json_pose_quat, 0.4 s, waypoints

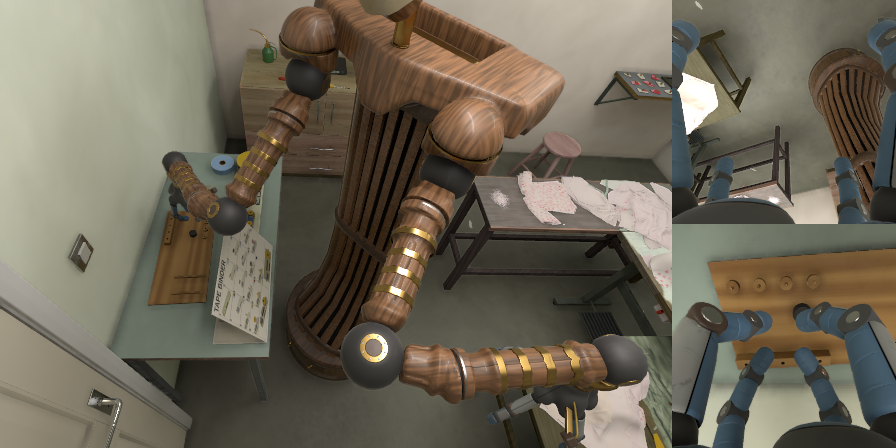R 411 -551 119, 0 0 -100, 100 4 0, 41, tips 0 -30 179, 31 0 179, 0 30 179, -30 0 179. L 219 692 473, 0 0 -100, 94 -34 0, 195, tips 0 110 179, 110 0 179, 0 -110 179, -110 0 179. Base. Camera 734 451 1339, -48 -38 -79, -71 70 10
{"right": {"position": [0.411, -0.551, 0.119], "rotation": [0.000, -0.691, -0.723, 0.002], "gripper": 0.041, "thumb": [0.000, -0.030, 0.179], "index": [0.031, 0.000, 0.179], "middle": [0.000, 0.030, 0.179], "ring": [-0.030, 0.000, 0.179]}, "left": {"position": [0.219, 0.692, 0.473], "rotation": [0.000, 0.819, 0.574, -0.001], "gripper": 0.195, "thumb": [0.000, 0.110, 0.179], "index": [0.110, 0.000, 0.179], "middle": [0.000, -0.110, 0.179], "ring": [-0.110, 0.000, 0.179]}, "base": [0.000, 0.000, 0.000]}

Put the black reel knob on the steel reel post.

{"right": {"position": [0.440, -0.540, 0.100], "rotation": [-0.002, -0.684, -0.730, 0.001], "thumb": [0.000, -0.031, 0.179]}, "left": {"position": [0.219, 0.691, 0.473]}}
